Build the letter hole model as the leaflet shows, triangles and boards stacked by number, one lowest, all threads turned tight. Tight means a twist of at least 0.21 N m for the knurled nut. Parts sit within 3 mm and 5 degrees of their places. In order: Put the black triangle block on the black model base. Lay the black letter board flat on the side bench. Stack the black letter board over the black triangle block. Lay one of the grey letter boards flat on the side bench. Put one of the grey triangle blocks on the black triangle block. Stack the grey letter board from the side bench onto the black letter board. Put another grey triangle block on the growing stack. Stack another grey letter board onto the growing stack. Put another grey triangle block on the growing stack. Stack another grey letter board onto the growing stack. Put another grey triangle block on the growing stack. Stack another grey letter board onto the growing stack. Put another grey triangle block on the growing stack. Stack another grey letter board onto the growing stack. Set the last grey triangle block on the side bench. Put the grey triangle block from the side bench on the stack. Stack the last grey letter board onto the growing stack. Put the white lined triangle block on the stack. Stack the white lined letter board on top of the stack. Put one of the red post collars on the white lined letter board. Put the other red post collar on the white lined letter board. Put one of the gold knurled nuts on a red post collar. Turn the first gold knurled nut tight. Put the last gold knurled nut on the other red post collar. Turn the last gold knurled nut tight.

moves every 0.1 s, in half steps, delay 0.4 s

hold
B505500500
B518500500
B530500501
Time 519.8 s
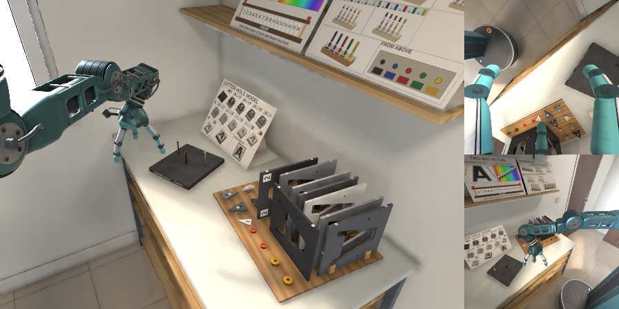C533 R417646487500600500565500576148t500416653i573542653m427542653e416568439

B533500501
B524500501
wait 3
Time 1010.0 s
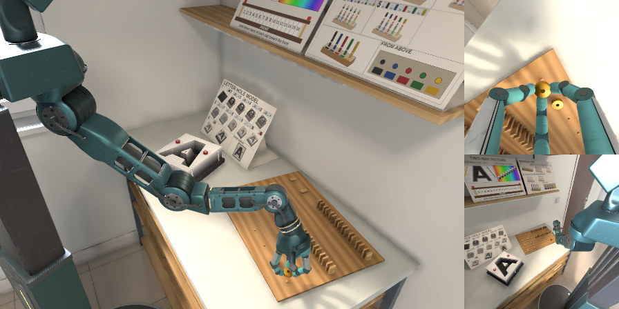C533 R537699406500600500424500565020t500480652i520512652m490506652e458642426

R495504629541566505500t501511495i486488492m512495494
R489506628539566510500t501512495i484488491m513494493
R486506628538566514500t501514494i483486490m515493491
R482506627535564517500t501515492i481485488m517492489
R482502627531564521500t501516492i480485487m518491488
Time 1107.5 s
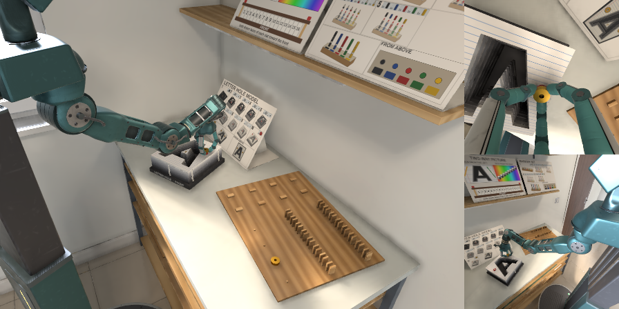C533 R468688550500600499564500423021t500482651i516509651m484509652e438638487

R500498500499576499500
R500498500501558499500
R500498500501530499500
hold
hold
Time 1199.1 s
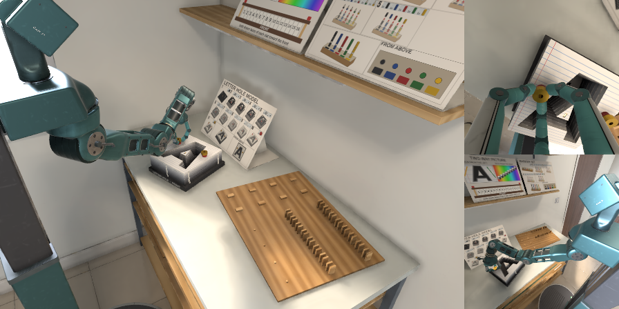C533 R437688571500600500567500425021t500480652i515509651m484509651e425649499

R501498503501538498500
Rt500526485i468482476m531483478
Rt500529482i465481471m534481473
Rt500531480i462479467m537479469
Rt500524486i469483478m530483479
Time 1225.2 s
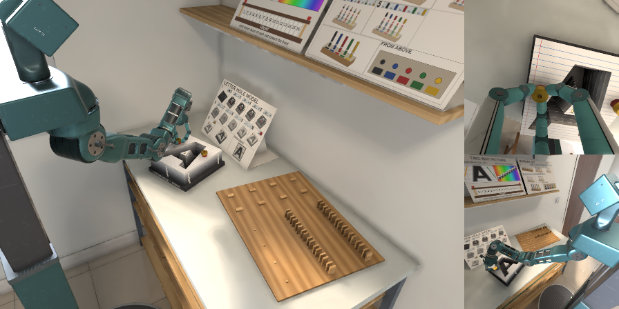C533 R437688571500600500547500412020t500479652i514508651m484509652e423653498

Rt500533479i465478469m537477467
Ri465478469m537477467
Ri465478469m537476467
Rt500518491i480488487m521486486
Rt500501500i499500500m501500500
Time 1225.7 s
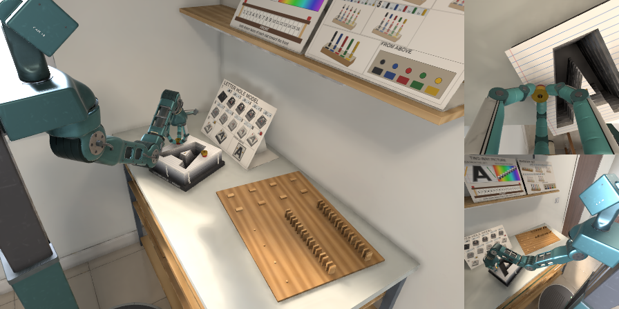C533 R437688571500600500494500400020t500480652i514508651m484509652e418658496

Rt500499500i501500500m499500500
Rt500498500i501500500m499500500
Rt500498499i500500499m500500499
Rt500497500i501500499m499500499
Rt500494500i507504499m494503499
Rt500496500i508505499m494504499
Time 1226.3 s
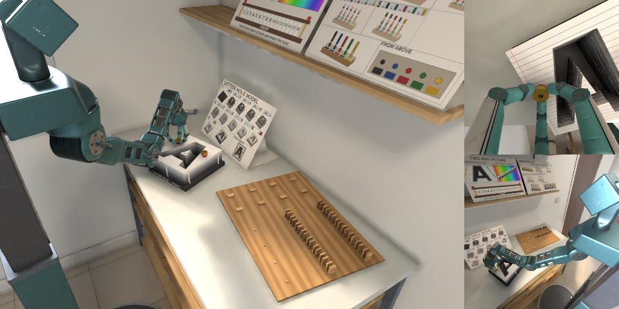C533 R437688571500600501494501400026t500478652i517510653m481511653e418658496

Ri506504500m495503500
Rt500499501i502501501m498501501
R501500498498486499500
R501502498498460499500
R501500498500436500500
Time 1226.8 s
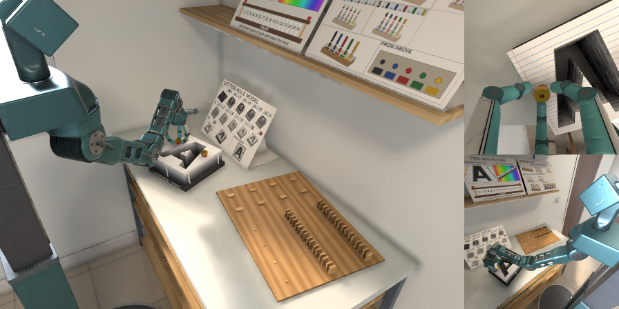C533 R437688571500600501494500400040t500472652i524514652m475514652e418657496

R501500498500424500500
R502500501500416500500
R502500501499414502500
R500500500499414502500
R500498500502414501500
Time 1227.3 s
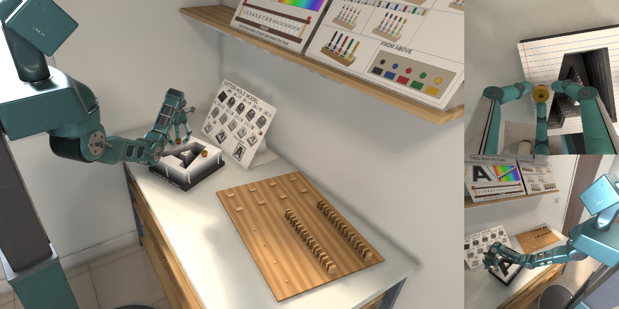C533 R437688571501600500535500406041t500471653i524514653m475514653e422655497

R500498500502420501500
R502500501500428500500
R502500501500448500500
R500498500500476500500
R498500499500494500500
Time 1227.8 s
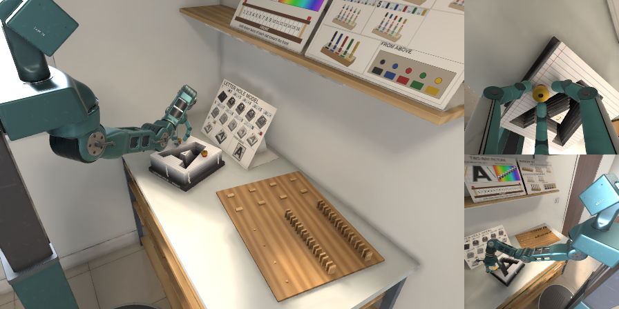C533 R437688571500600500588500452041t500471653i524514653m475514653e427644502

hold
R500500500
Rt500506500i495497500m505497500
hold
Rt500506500m505497500
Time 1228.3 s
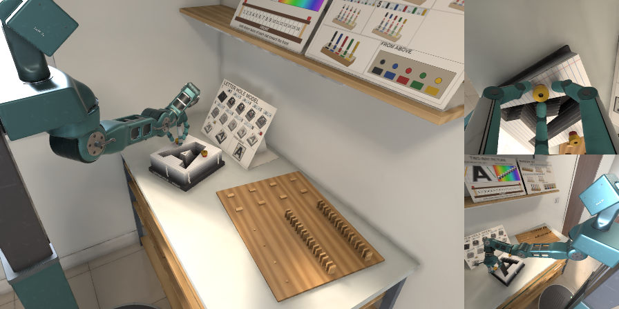C533 R437688571500600500598500481041t500471653i524514653m475514653e429632507

Rt500506500i495497500m505497500
Rt500506500i495497500m505497500
Rt500501500i495497500m505497500
Rt500503499i498499499m502499499
Rt500516492i483490490m518490489
Rt500529484i469482477m532482476
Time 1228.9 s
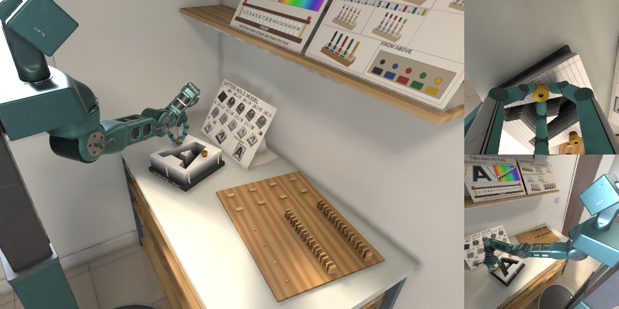C533 R437688571500600500598500481028t500478653i519511653m481511653e429632507

Rt500536476i461478466m540477465
R502498501500514500500t500535477m539478466
R503498499500540500500
R503498499500562500500t500534478
R503498499500578500500
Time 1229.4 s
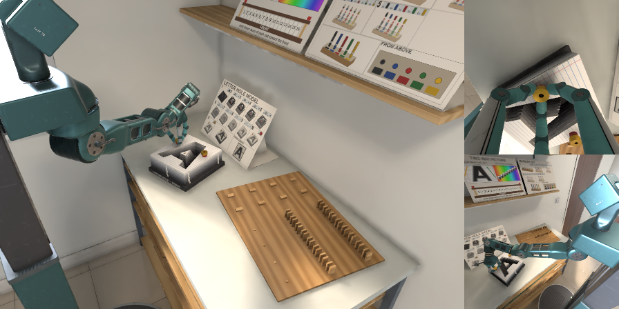C533 R436688571500600500598500481021t500481653i516509652m484509652e429632507

R503498499501584498500
R501498498501586498500
R503498499500588500500
R502498501500588500500
R502498501501582498500
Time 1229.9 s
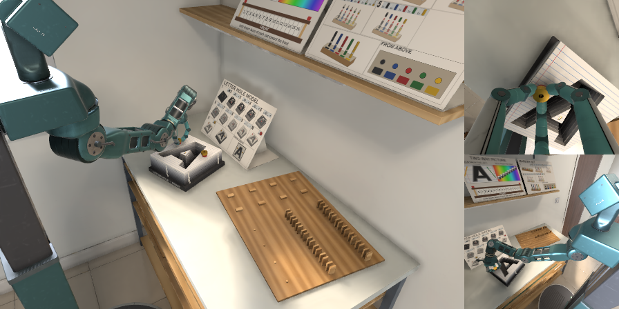C533 R437688571500600500578500437020t500481652i515509652m484509652e427644502

R502498501501572498500
R502498501501552498500
R502498501500526500500
hold
hold
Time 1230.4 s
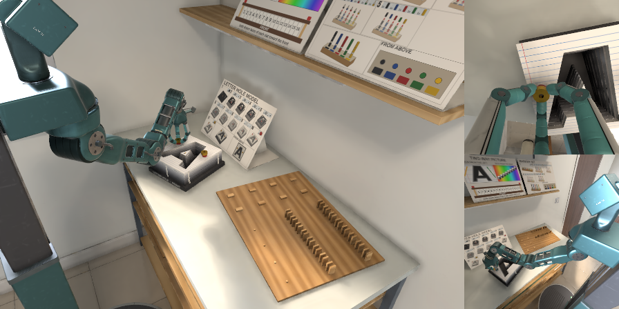C533 R436688571500600500506500400020t500482652i515509652m484509652e419657496

Rt500526485i470482478m531482477
Rt500509496i489493494m512493494
Rt500499500i500500501m500500501
Rt500499500i501500500m499500500
Rt500499500i501501500m499500500
Rt500498500i502501499m499500499
Rt500495500i505503500m497502499
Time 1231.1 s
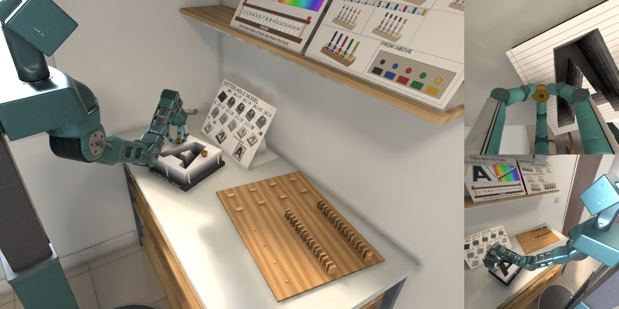C533 R437688571500600500494500400022t500481652i516509652m483510652e418657496

Rt500493500i507504500m495503499
Rm495503499
Rm497502500
hold
hold
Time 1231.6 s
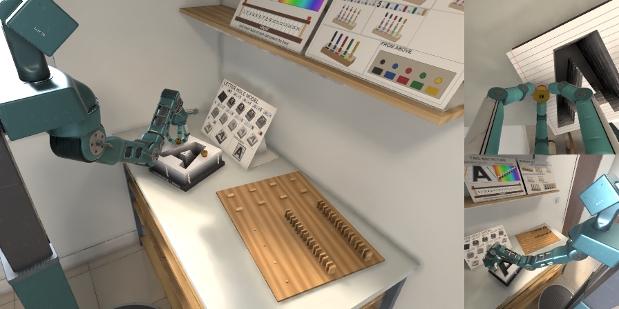C533 R437688571500600500494500400031t500476653i520511652m479512653e418657496

R498502499500496500500
R498502499500474500500
R501500498500448500500
R501500498500430500500
R501500498500420500500
R502500501500418500500
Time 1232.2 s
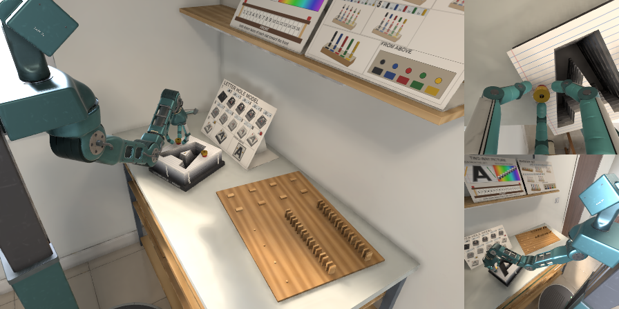C533 R436688571500600500498500400040t500472653i524514652m475514652e418657496

R502500501500418500500
R500500500502424501500
R500498500502436501500
R500498500500462500500
hold
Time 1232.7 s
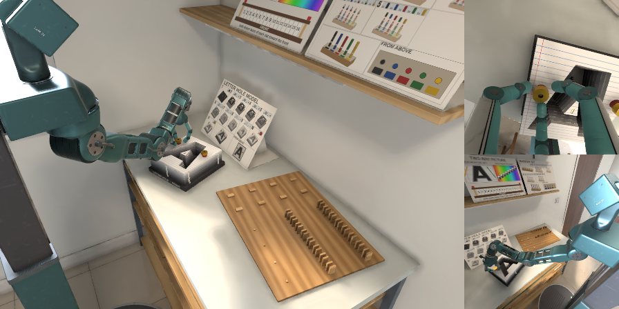C533 R437688571501600500567499426040t500472653i524514652m475514652e425650499

hold
Rt500503500i498499500m502499500
Rt500506500i496498500m504498500
hold
Rt500506500i496498500m504498500
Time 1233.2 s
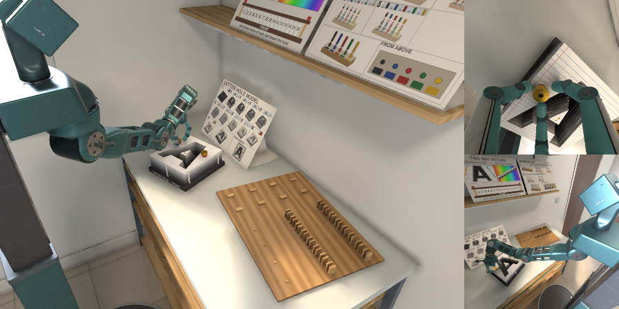C533 R436688571500600500586500450040t500472653i524514652m475514652e427644502

Rt500506500i496498500m504498500
Rt500501500i496498500m504498500
Ri496498500m504498500
Ri496498500m504498500
Rt500508497i493496497m507496497
Rt500521490i478487486m522487486
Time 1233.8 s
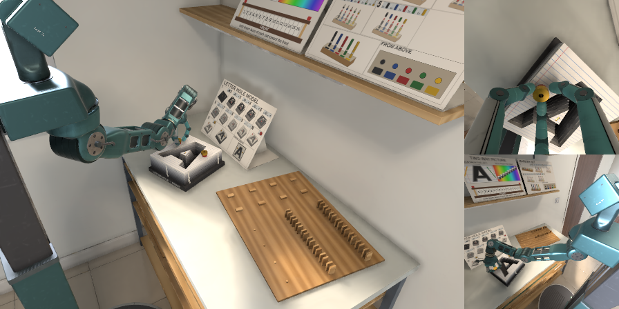C533 R436688571500600500586500449028t500479653i520511652m480512652e427644502

Rt500532481i466480472m534480472
Rt500534478i462478467m538478467
R500498500500504500500m537478468
R501498498500526500500i463479468
R501498498500550500500
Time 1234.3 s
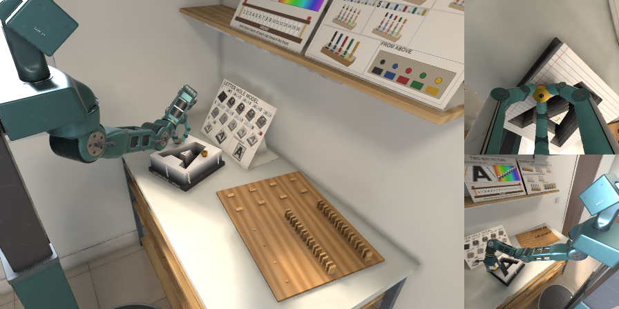C533 R436688571500600500586500449021t500481652i516509652m484509652e427644502

R501498498500570500500
R501498498500580500500
R501498498500584500500
R501498498500584500500
R500498500500576500500
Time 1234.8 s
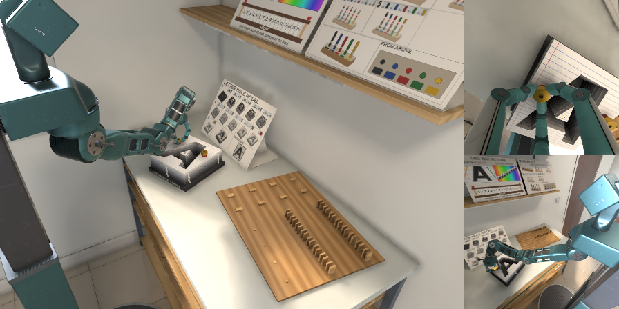C533 R436688571500600500565500424020t500481652i516509651m484509651e425650499

R500498500501564498500
R500498500501538498500
R502498501500514500500
hold
hold
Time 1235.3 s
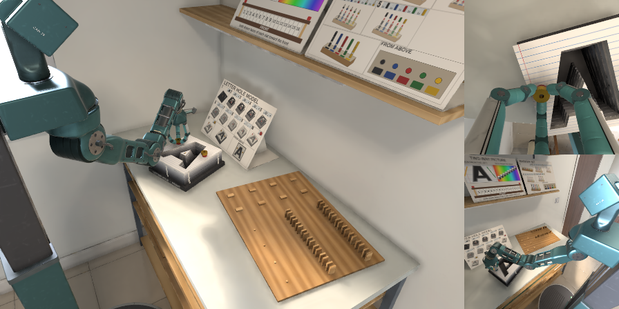C533 R436688571500600500506500400020t500482652i516509651m484509651e420657496

Rt500525485i471483478m530482478
Rt500509496i489493494m511493494
Rt500499500i500500501m500500501
Rt500499500i501500500m499500500
Rt500498500i501501500m499500500
R500500500t500498500i501501499m499500499
Rt500495500i505503500m496502499
Rt500494500i506504500m494503499
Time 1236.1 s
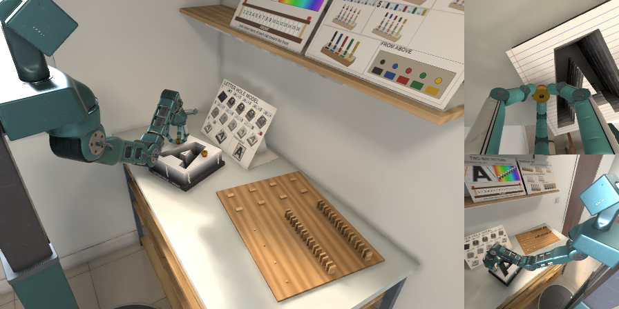C533 R436688571500600500495500400023t500480652i517510652m483510652e418658496

Rt500495500m495503500
hold
R498500499500496500500
R498500499500478500500
R501500498500456500500
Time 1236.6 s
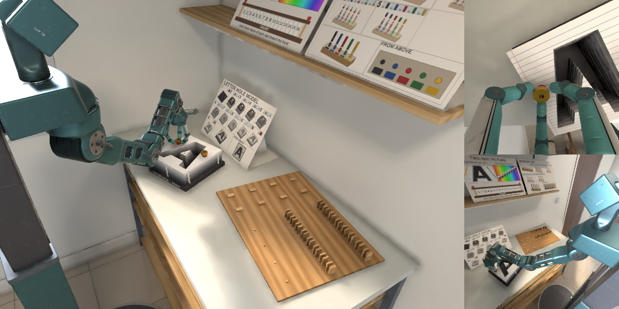C533 R437688571500600500494500400036t500474652i522513652m477513652e418657496

R503500499500438500500
R501502498500430500500
R500500500500434500500
R502498501500444500500
R500498500500466500500
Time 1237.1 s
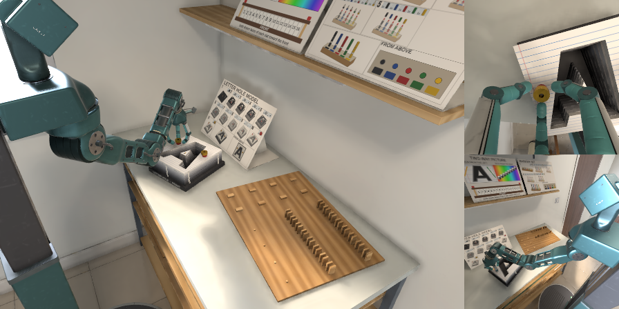C533 R437688571500600500517500401040t500472652i524514652m475514652e419657496

R500500500
R500500500499498502500
hold
hold
Rt500502500i498499500m501499500
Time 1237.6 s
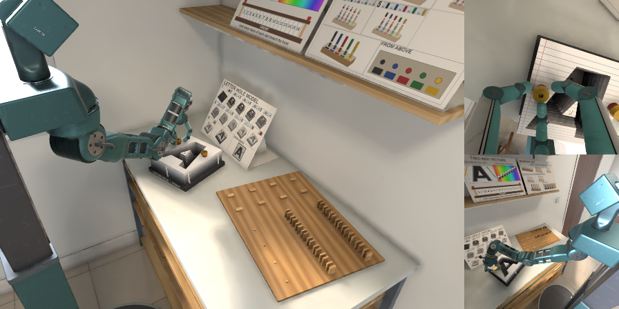C533 R436688571501600500560500420040t500472652i524514652m475514652e424651498

Rt500504500i496498500m503498500
Rt500504500
Rt500504500i496498500m503498500
Rt500504500i496498500m503498500
Rt500504500m503498500
Rt500504500i496498500m503498500
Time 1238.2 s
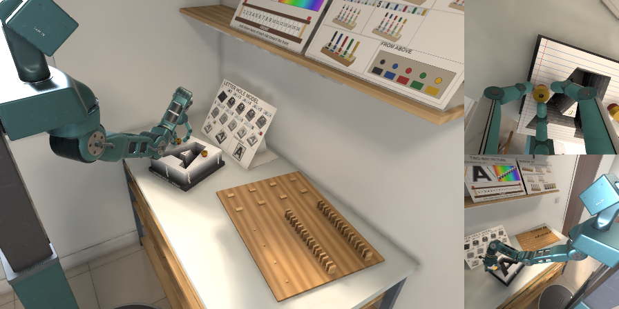C533 R437688571500600500560500420035t500475652i522513652m477513652e424651499

Rt500499500i496498500m503498500
Ri501500500m503498500
Rt500507497i492496496m507496497
Rt500521490i477486485m522487486
Rt500526486i470483479m529483480
R500500500500504500500t500526486i470483478m530483479
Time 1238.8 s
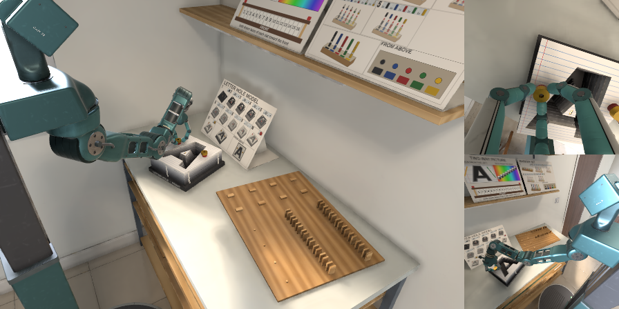C533 R437688571500600500560500420026t500478653i517510653m481511652e424651499

R500500500500524500500t500528483i467481474m532481475
R501498498500546500500t500531481i464479470m535480471
R501498498501562498500t500530482i465480471m534480472
R500498500501570498500t500530481i464480470m535480472
R500498500500568500500t500532479i463479468m536479469
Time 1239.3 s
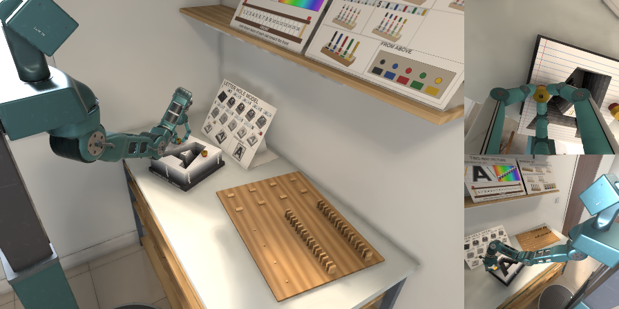C533 R437688571500600500554500416021t500481651i515509651m483510651e424652498

R500498500500556500500i463479468
R500498500500534500500t500531480i463479468
hold
hold
hold
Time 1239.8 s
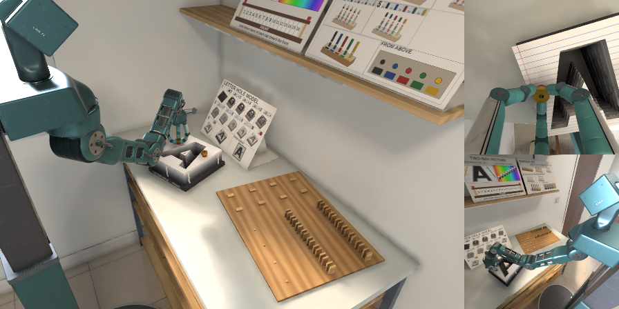C533 R437688571500600500500500400020t500482651i515509651m483510651e418657496

hold
hold
R501496498
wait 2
Rt500517492i479488487m521488488
Rt500499500i499500500m501500500
Ri501500500m499500500
Rt500499500i501501500
R500500500500502500500t500499499i501501499m499500499
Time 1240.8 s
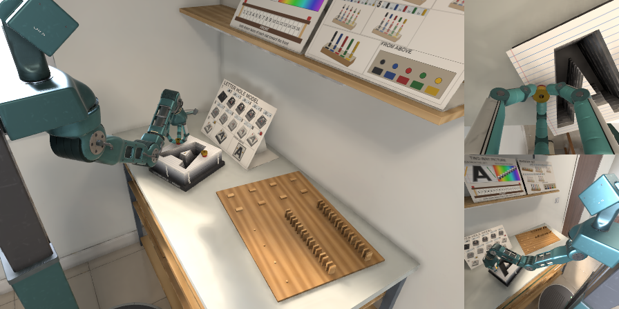C533 R437688571500600500495500400020t500482651i515509651m483510651e418658496

Rt500498499i502501499m499501499
Rt500497499i503502499m497501499
Rt500498500i502501500
Ri503502501
Rt500498501i503502501m499501501
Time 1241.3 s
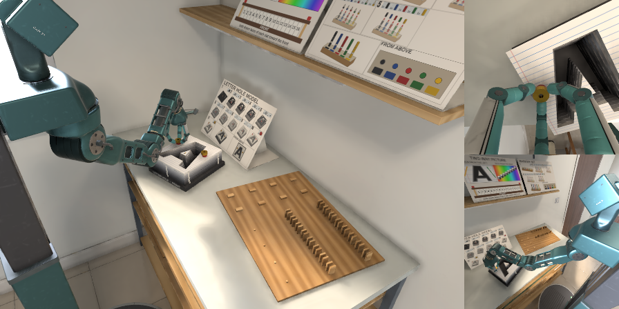C533 R437688571500600500494500400026t500478652i517510651m481511652e418657496

Ri503502501
Rt500498501m499501501
R500494500
R500484500
R500472500t500499500
R498464499
R500456500
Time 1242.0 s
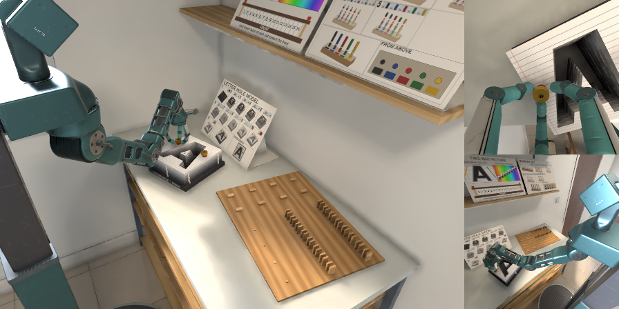C533 R437688571500600500494500400035t500474652i522513652m478513652e418657496

R500452500
R501464498
R500482500
R500496500
hold
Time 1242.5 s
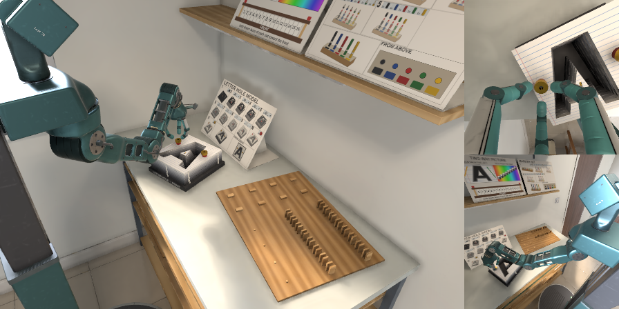C533 R437680571500600500494500400036t500473652i523513652m477513652e419654498

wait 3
R500502500
hold
R500502500
hold
hold
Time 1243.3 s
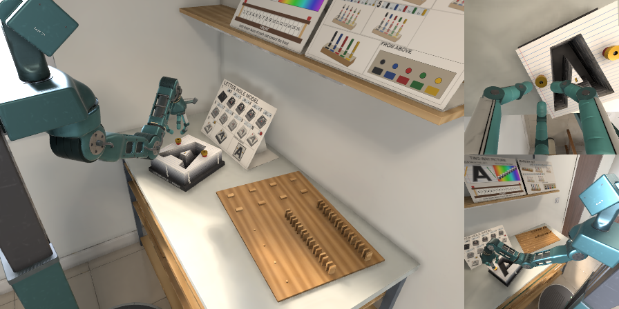C533 R437675571500600500494500400036t500473652i523513652m477513652e419652500

R499482494503498499500t500497500i504502500m497502500
R498462489505498496500t500491500i508505500m492505500
R496440481509496494500t500487500i512507500m488507500
R493428471510494492500
R491422463512494493500
R490426460510494492500
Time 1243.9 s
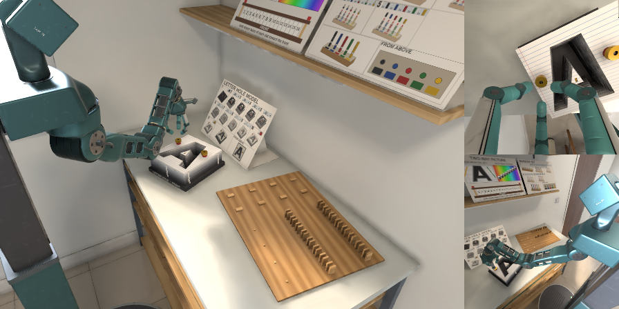C533 R436674571500600501495501400038t500472652i523513652m477513652e419652500

R493436460510494492500
R492448464507496493500
R495464471505498496500
R495474478502498497500
R499486487501498498500
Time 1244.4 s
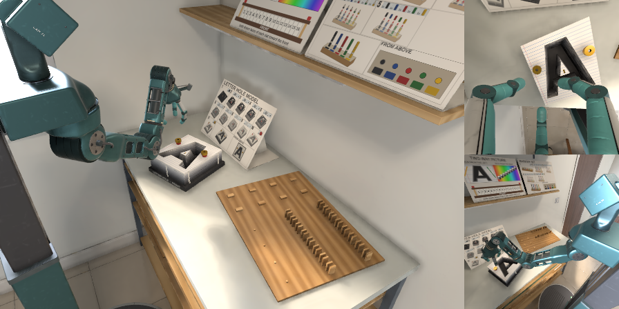C533 R435654562507599512501512401065t500460652i535520652m465520652e419652500

hold
hold
hold
hold
hold
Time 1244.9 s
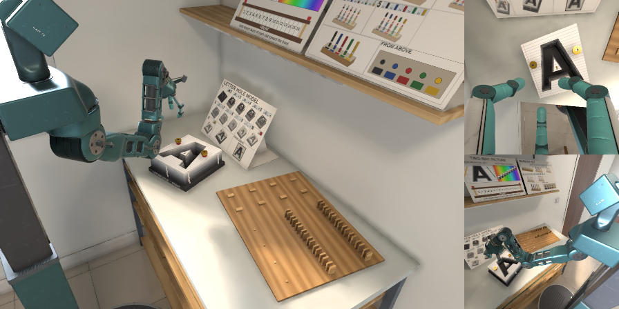C533 R434647556511598516503516401065t500460652i535520652m465520652e419651500

hold
hold
hold
hold
hold
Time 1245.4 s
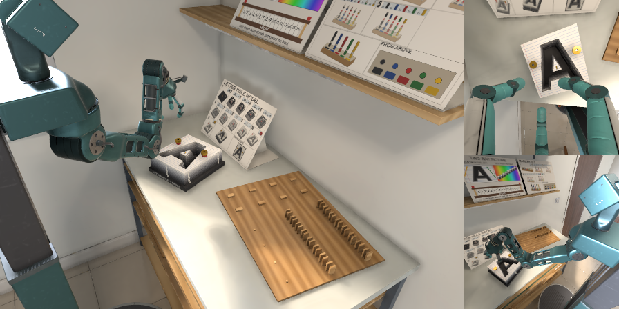C533 R434647556510598516503516401065t500460652i535520652m465520652e419651500

hold
hold
hold
hold
hold
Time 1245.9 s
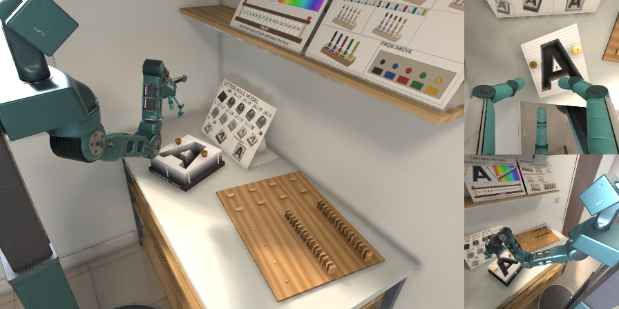C533 R434647556510598516503516401065t500460652i535520652m465520652e419651500

done
